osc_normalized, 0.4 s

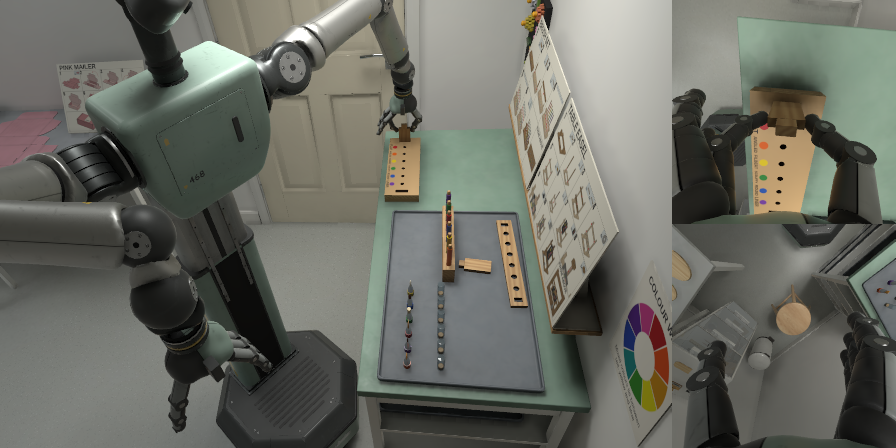R 488 -273 424, 0 0 -100, 0 100 0, 126, tips 0 -75 145, 23 74 147, 0 74 147, -23 74 147. L -52 779 90, -8 7 -99, 79 62 -2, 37, tips 0 31 145, 23 -86 141, 0 -24 147, -23 -86 141. Base. Camera 932 -333 1114, -57 43 -70, 69 71 -12

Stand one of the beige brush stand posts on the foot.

[0.000, 0.000, 0.000, 0.000, 0.000, 0.000, -1.00, 0.000, 0.000, 0.000, 0.000, 0.000, 0.000, 0.000, 0.000, 0.000, 0.000, 0.000, 0.000, 0.003, 0.002, 0.044, 0.000, 0.000, 0.000, 0.31, 0.000, 0.029, 0.001, 0.000, 0.000, 0.000, 0.000, -0.025, -0.003, 0.000, 0.000, 0.000, 0.000, 0.000, 0.000]
